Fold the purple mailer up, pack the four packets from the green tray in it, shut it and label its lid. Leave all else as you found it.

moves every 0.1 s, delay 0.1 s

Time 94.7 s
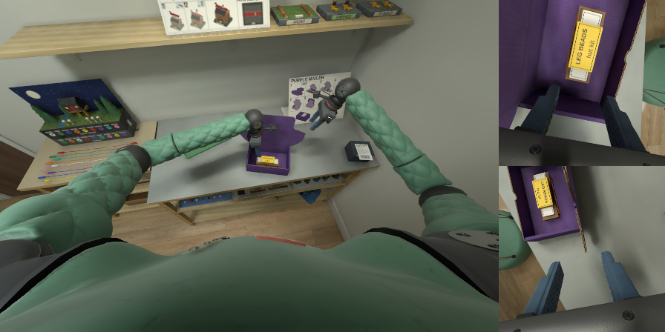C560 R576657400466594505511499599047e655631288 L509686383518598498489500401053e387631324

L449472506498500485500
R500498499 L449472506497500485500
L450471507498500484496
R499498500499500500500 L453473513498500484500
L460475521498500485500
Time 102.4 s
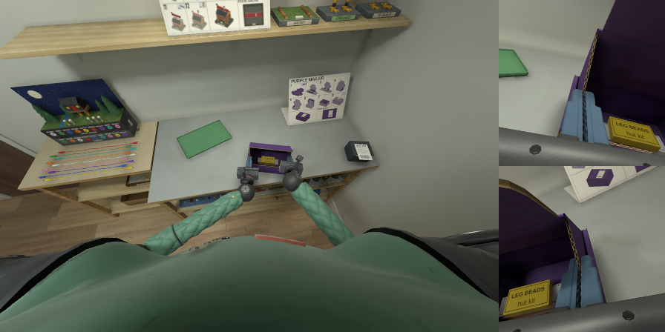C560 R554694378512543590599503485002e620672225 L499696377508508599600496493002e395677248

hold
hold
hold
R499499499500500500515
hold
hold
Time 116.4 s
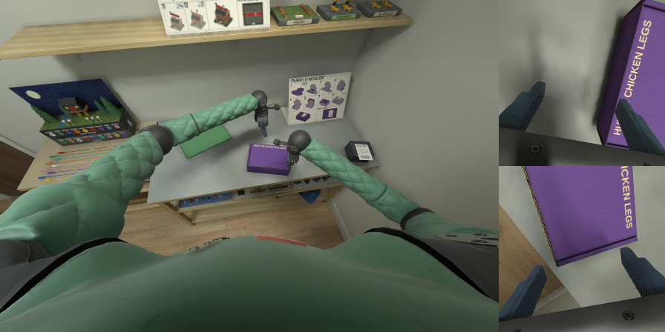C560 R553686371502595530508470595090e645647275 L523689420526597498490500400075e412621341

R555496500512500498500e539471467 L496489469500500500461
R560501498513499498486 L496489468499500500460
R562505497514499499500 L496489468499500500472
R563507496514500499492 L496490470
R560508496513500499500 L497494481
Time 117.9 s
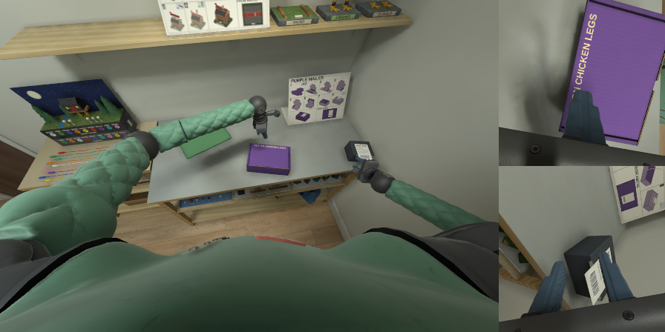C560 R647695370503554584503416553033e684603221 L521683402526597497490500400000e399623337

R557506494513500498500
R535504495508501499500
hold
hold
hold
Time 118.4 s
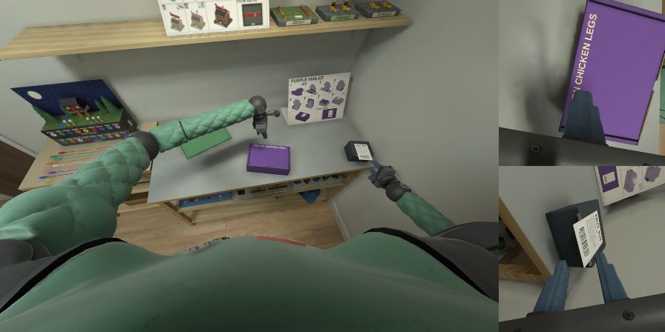C560 R666698369504541591502409541033e670622204 L521683402526597497490500400000e399623337

R499498499
hold
L499497498
hold
L499498498
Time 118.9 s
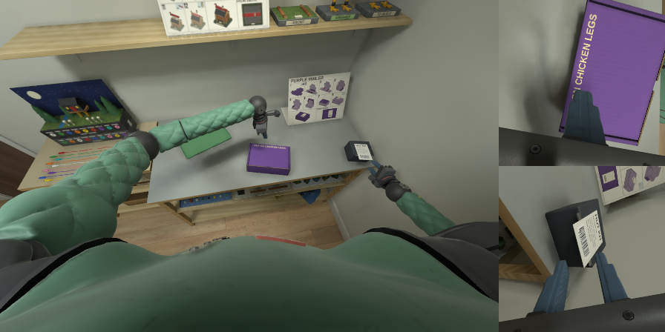C560 R666698369504541591502409541033e670622204 L521683402526597497490500400000e399623337

hold
hold
hold
R500502506506500500500
R501507513510500499500
R500511515512500499497
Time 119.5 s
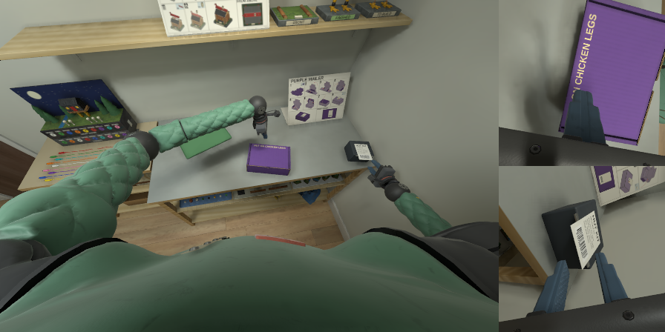C560 R666700370504536593502407536033e667626203 L521683402526597497490500400000e399623337

R501509518513500499500
R500509519512500500496
R500506519508500500500
R500502518504500499500
R501499516502501499500
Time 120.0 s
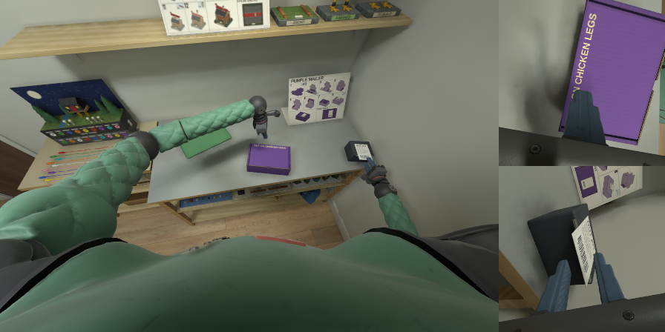C560 R667704381504519598501402519029e638657207 L521683402526597497490500400000e399623337

R501499513502501500500
R500498507
hold
hold
R499498498500500500471
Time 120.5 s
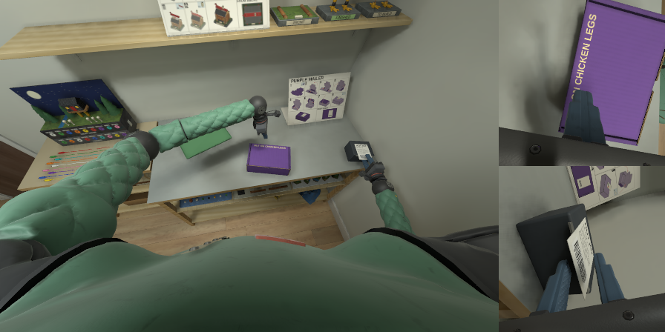C560 R667705385505517598501401517029e635661212 L521683401526597497490500400000e399623337

hold
hold
hold
hold
hold
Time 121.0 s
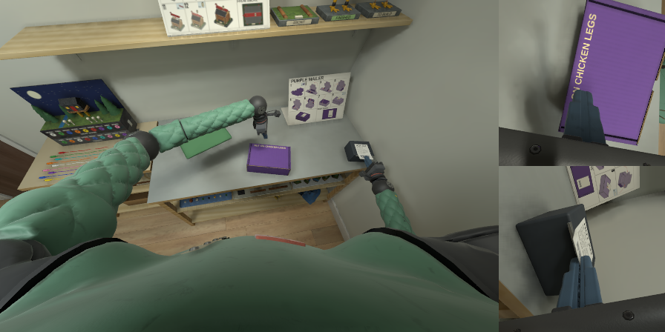C560 R668704385505517598501401517000e635661212 L521683402526597497490500400000e399623337

hold
hold
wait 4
R499492497
R499482493
R499470486499500500500
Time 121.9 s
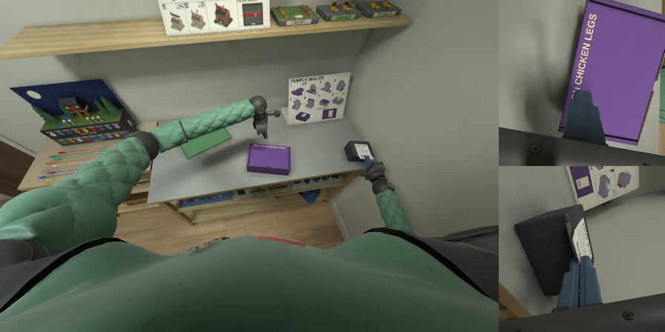C560 R668703385505517598501401517000e635661212 L521683401526597497490500400000e399623336

R497463481498500500500
R489461480498500500500
R478465482498500500500
R461479490498500500500
R449491498
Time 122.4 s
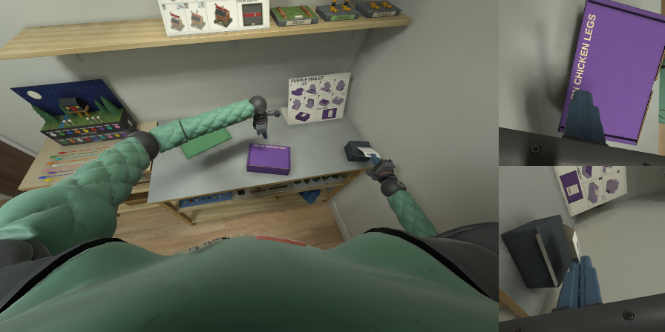C560 R662686377505520598501402520000e650645201 L521683402526597497490500400000e399623337

R442498501
R441499502500500500500
R442499501 L499498499
R442498501499500500500
R443499501e494511515
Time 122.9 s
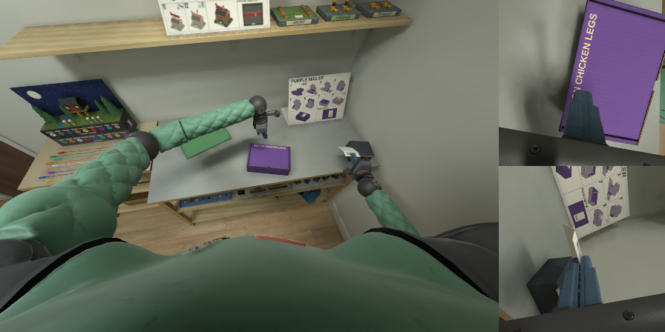C560 R632686377506522597501402522000e648647200 L521683402526597497490500400000e399623337

R442498501
R442499501
R443499501499500500500
R443499501
R442499501
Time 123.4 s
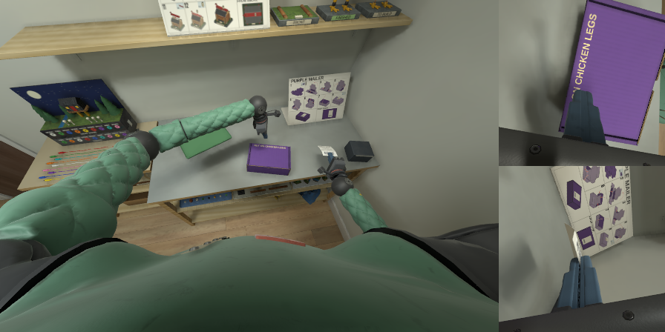C560 R603686377506523597501403523000e641655205 L521683402526597497490500400000e400623337

R441499501
R441499501
R442499501499500500500e472521519
R442499501e471521520
R442499502e466521519
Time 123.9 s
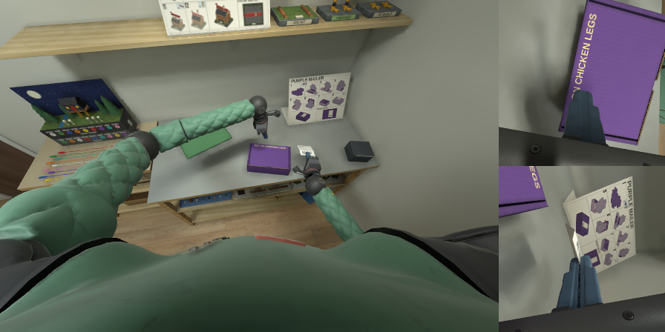C560 R574686378506524597501403524000e626666210 L522683402526597497490500400000e400623337

R441500501
R441499501499500500500
R442499501
R442499501
R447499501
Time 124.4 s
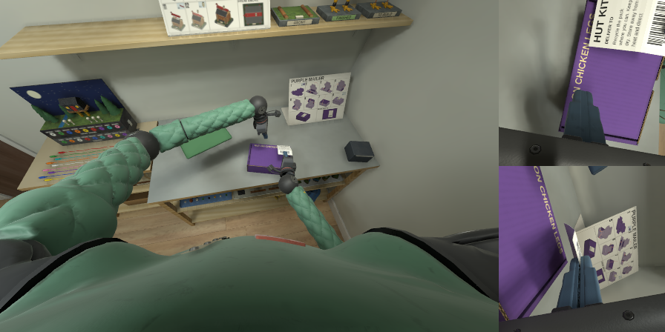C560 R544687379507525597501403525000e606677216 L522683402526597497490500400000e400623337

R465498500
R486499499
hold
hold
hold
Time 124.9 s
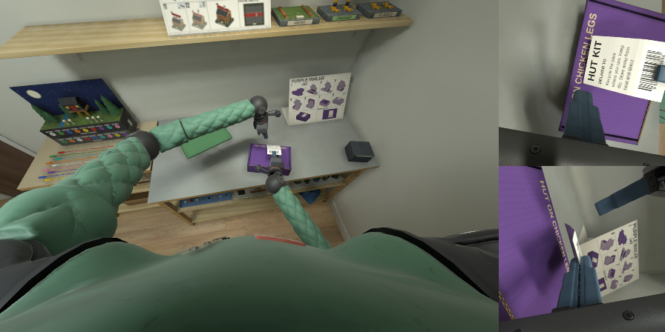C560 R532687379507525597501403525000e595681218 L522683402526597497490500400000e401623337

hold
R500499500
R501499500 L499499499
hold
R500499499 L500499499
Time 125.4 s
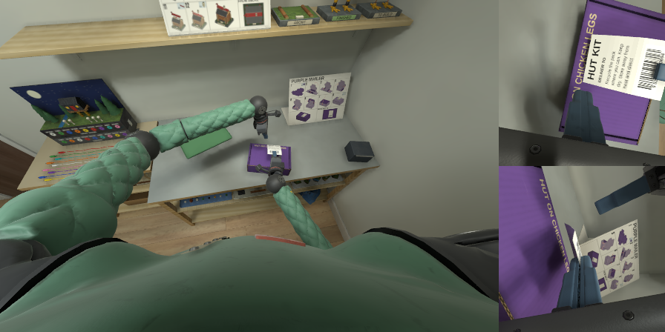C560 R533687379506525597501403525000e595681218 L522683402526597497490500400000e401623337

hold
hold
R499510496 L504502496
R499522493 L508505493501499500500
R498525491e494501495 L510507491
R499521491 L509507491500499500500
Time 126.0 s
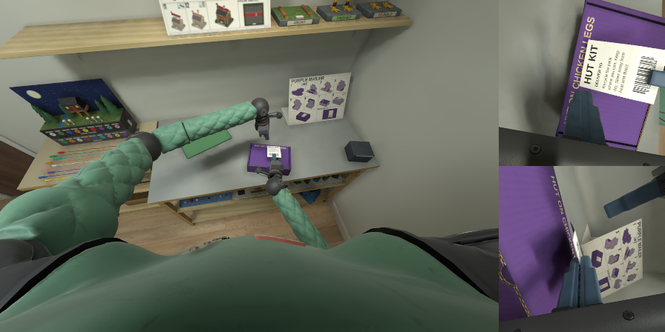C560 R533693378506525597501403525000e593681216 L525685400526597498491500400000e402624336

R499518493 L510508491500498500500
R499517495 L510509492
R499510497 L512517491
L512526492
L512530492
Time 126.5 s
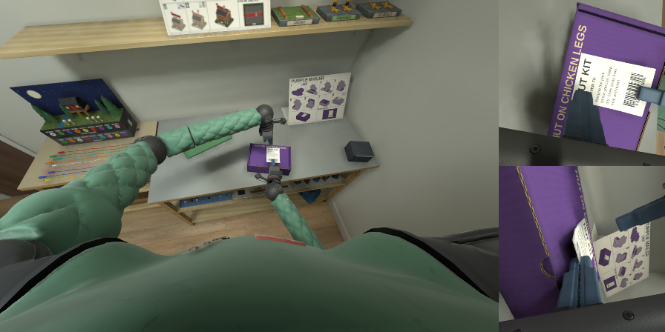C560 R532701375506525597501403525000e591681212 L530692396526597498493500400000e406628336

L508526495e513509497
L505522496
L501515499
L499508499
R499499498 L499504499
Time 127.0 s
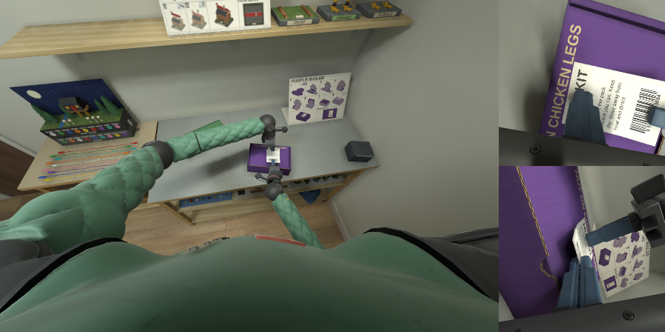C560 R532701376506525597501403525000e591681213 L534703395526597499493500400000e411632334

hold
hold
hold
R499496498499500500514
R500494498
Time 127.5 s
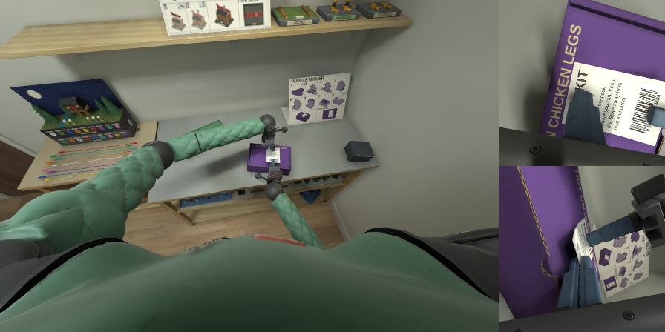C560 R532701376506525597501403525000e591681213 L534703395526597499493500400000e411633334

R500494498500500500500
R499496496
R498495485
R497493475
R497492469
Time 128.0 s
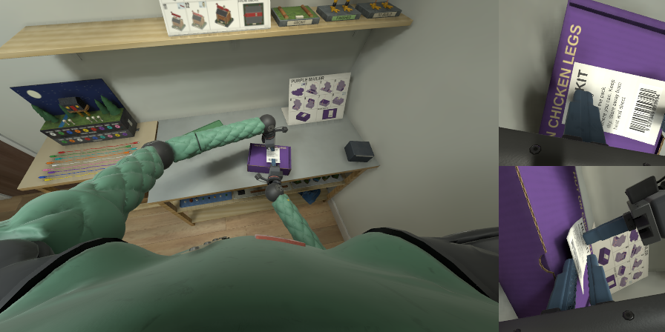C560 R532699372506526596501403526014e592680211 L534703395526597499493500400000e411633334

R500491469500500500517 L499502498
R515488471497500500500 L498495493
R531485472494500501534 L498488487
R540483471492500501500 L498489479
R542482471492500501517e553476489 L498497473
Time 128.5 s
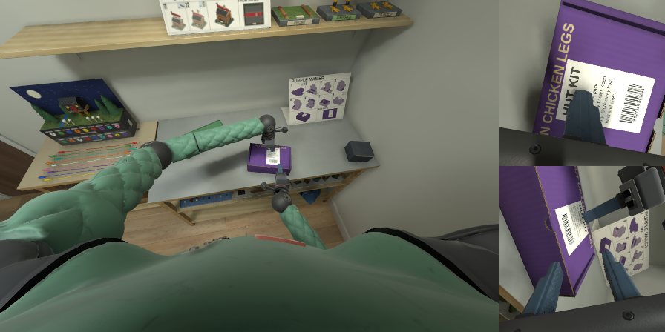C560 R540693357506531595502405531048e601675198 L533701392526597499493501400000e410632333

R541482471493500500500e553473491 L498508479
R538484473493501500500e549473492 L498512491
R522490483e529483497 L499508498
R508496495498500500500e510495502 L498502499
Re500502504 L497494495
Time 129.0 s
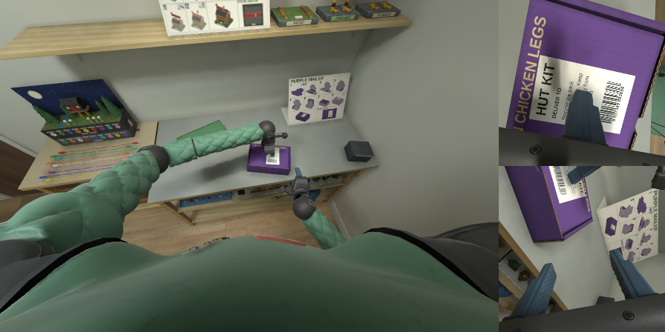C560 R557687346506542591503409542066e624662193 L533704386526597499493501400000e406635331

L497487489
R498498499 L497488479
L498497472
L498507478
L499512491
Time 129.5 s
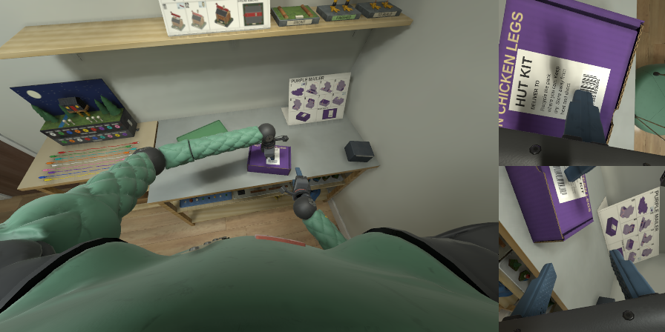C560 R557687346506542590503409542066e625661192 L532702377526597499493501400000e403636329

L499510498
hold
hold
hold
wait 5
R499498499500500500508 L495481500500500500520
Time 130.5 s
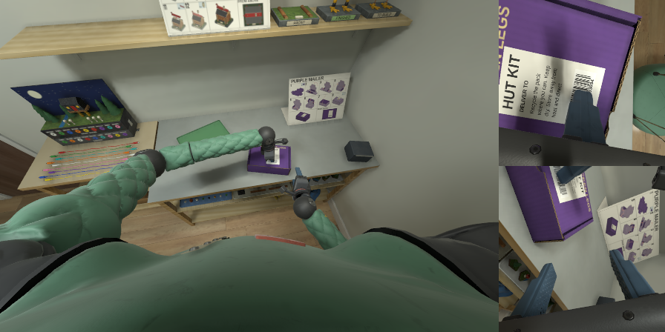C560 R557687347506542590503409542066e625662193 L532704377526597499493500400000e403637328

R499498499500500500515 L490461500500500500540e488484509
L481451499e478479509
R498499498501500500507 L471457496500500500540
L461466496500500500520
R499498498500500500508 L455473495500500500519
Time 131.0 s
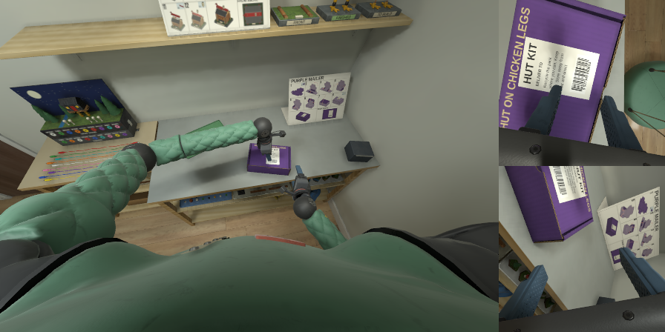C560 R557687346506542591503409542088e624662192 L525688376526597499493501400056e394630329

L452478495
R500499500500500499507 L451478496499500500517
L452478496
R499499499500500500508 L451478495500500500517
L452478495
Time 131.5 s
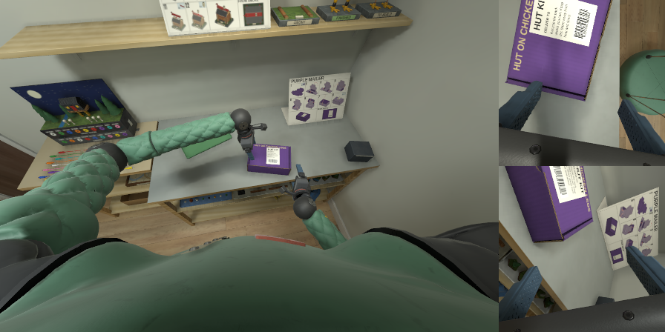C560 R558687346506542591502409542103e625662192 L501676374526597498493500400093e372623323

L455480495e464480484
L470486497
hold
hold
hold
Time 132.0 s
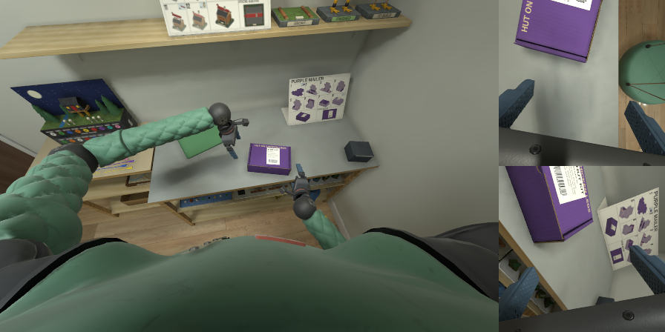C560 R558687346506542591503409542110e626662192 L484669373526597499493501400110e358615316

hold
hold
R500499498
hold
hold
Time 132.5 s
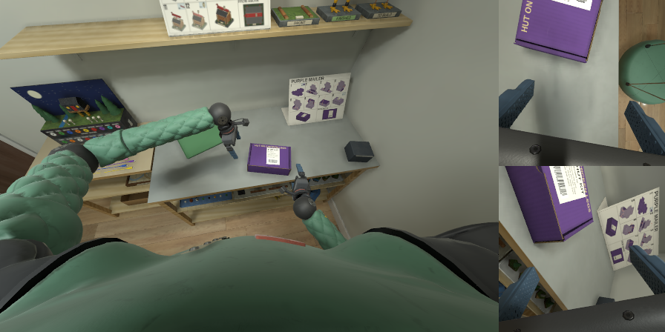C560 R557687346506542591503409542110e625661192 L484669372526597499493500400110e358616316

hold
L500499499
hold
hold
hold
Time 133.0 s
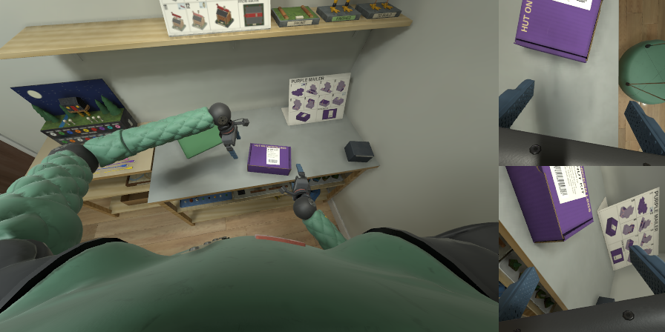C560 R558687346506542591503409542110e625661192 L484669372526597499493500400110e358616316

hold
hold
hold
hold
hold
